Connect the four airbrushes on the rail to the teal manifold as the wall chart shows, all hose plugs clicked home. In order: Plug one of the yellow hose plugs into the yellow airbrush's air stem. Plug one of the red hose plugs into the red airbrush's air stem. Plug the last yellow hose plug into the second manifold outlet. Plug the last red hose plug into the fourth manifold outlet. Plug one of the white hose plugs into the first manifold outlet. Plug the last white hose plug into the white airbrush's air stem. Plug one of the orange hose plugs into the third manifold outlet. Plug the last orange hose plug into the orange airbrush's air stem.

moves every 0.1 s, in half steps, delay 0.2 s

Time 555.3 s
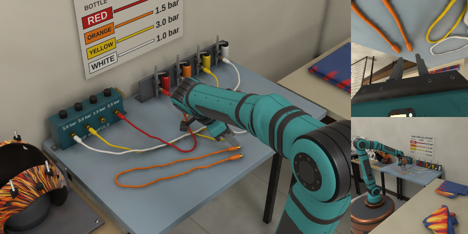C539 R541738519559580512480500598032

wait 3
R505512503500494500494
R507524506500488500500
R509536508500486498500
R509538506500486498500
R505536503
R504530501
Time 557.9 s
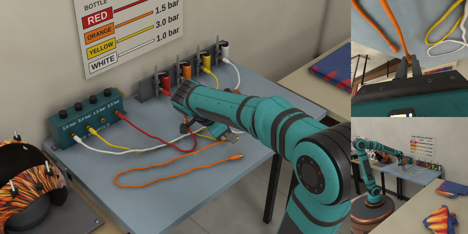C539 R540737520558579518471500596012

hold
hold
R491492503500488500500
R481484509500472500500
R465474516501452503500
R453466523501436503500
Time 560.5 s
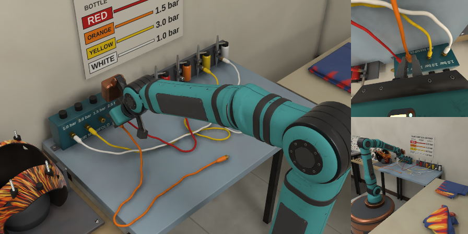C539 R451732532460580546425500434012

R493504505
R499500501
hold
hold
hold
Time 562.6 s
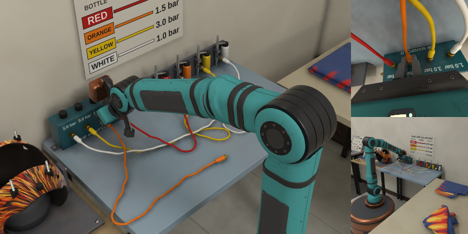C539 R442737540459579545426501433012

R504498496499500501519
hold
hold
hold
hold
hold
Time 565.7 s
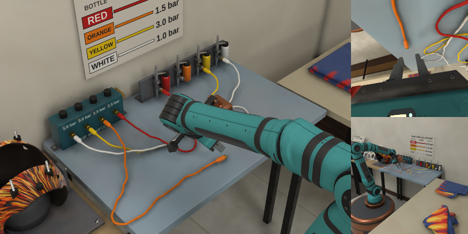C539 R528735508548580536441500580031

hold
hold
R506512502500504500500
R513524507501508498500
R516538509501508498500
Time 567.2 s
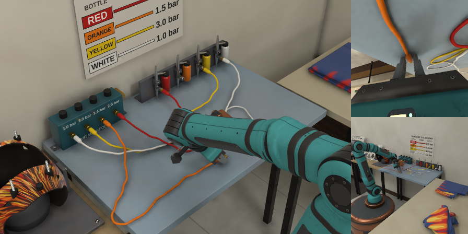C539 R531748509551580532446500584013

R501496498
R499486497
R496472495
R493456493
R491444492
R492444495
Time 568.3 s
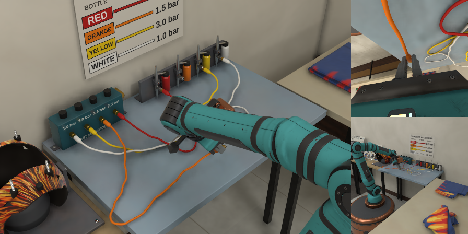C539 R529736508550580533446500584012

R506488516500488500500
R516476539500474500500
R526460570500452500500
R530448594501434498500
R529444611503422500500
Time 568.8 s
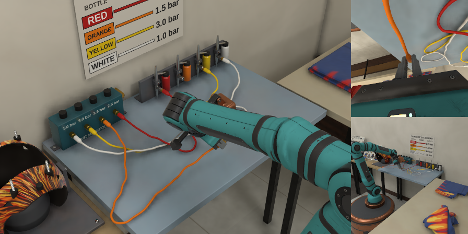C539 R531734512547580536438501579012

R527446618503418500500
R518454617504420499500
R510462610504424500500
R501470604504430500500
R491478603504434501500
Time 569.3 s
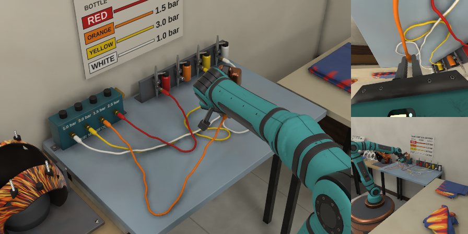C539 R535724536521581555406501534012

R483486603504436501500
R475496605504436502500
R463504610504434502500
R454512616502432502500
R440526618502436502500
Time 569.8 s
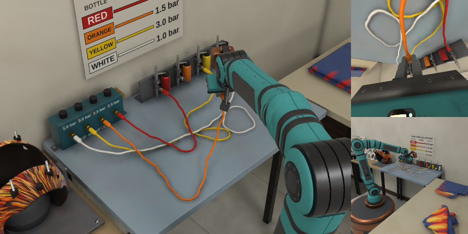C539 R532721558492580559401501485012

R430538619501442502500
R425548607504452502500
R429554594502460501500
R437552576502468501500
R446548560501474503500
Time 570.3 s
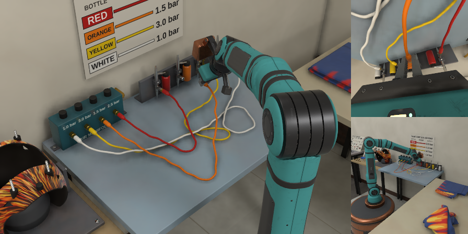C539 R519729583467580551416501445012

R464534538
R479518519502492501500
hold
hold
hold
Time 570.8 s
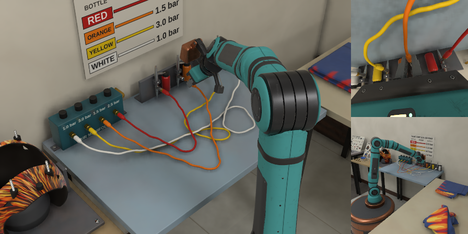C539 R510737593460579546425500434012

R492496506499498499500
R485496511496498499500
R481496515
R482496514
R485496514
R486496512
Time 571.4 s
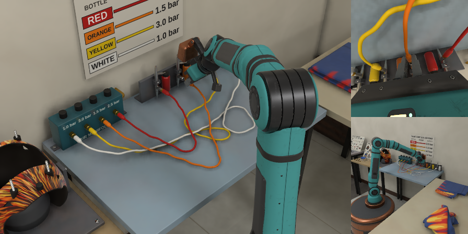C539 R508737595460580544426500433012

R485498514
R484498512
hold
R490498505
R496498499
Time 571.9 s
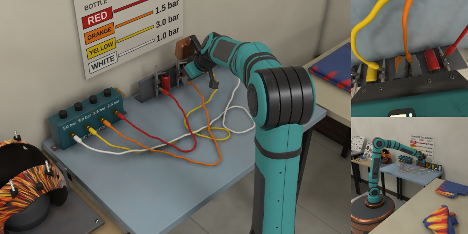C539 R506737598460581544425499433012

R500498494
R501498493
hold
R500498494500498500500
hold
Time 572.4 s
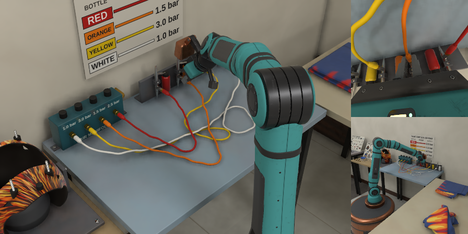C539 R506737598460580544425500434012

hold
R500498494500498500520
hold
hold
hold
R500496497
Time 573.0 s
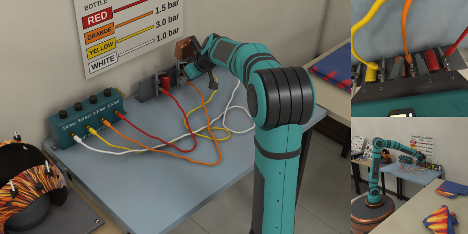C539 R506737597460580544426500433032

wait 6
R500496497
hold
hold
R501476493
R505452486
R504422466
R500406443503500500500
R486408412504500504500
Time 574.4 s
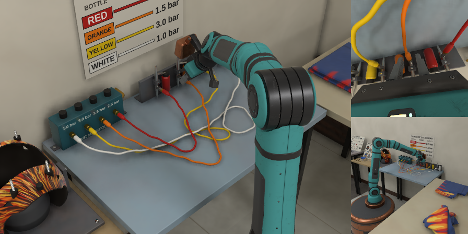C539 R506734597460580544426500433032

R470420387506502505500
R459434372507502507500
R456442372507500507500
R462450386506500505500
R471460410504500504500
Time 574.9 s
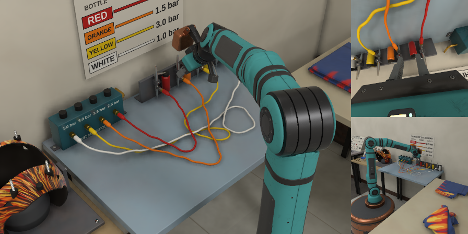C539 R503716578458578547425500434032

R481476443503500503500
R490486469
hold
R500496494
hold
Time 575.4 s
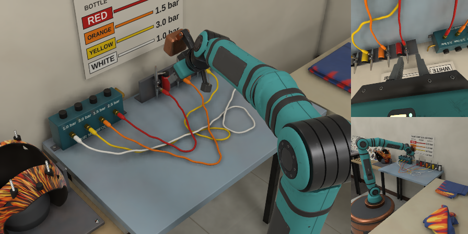C539 R497709561456575550425501434032

hold
hold
hold
hold
hold
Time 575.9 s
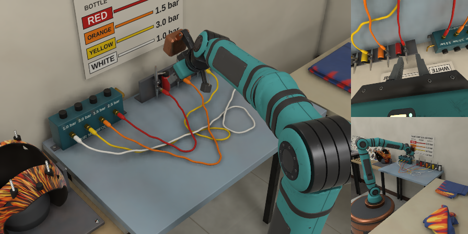C539 R496709560456575550425500434032

hold
hold
hold
hold
hold
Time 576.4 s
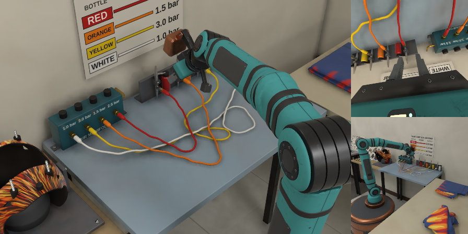C539 R496709560456575550425500434032

done
